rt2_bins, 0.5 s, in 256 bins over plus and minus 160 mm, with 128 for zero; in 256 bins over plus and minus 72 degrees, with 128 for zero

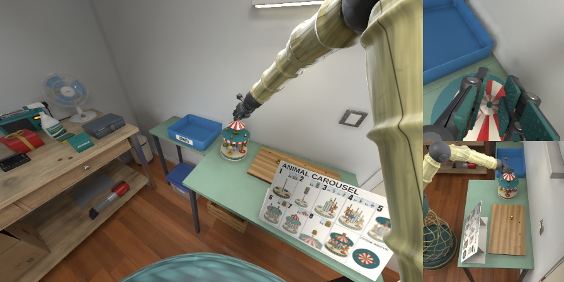R 925 76 295, 60 33 -73, 49 -87 1, 23. Camera 133 23 712, 76 21 -62, 27 -96 0

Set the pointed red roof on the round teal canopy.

0 127 128 95 128 129 128 255
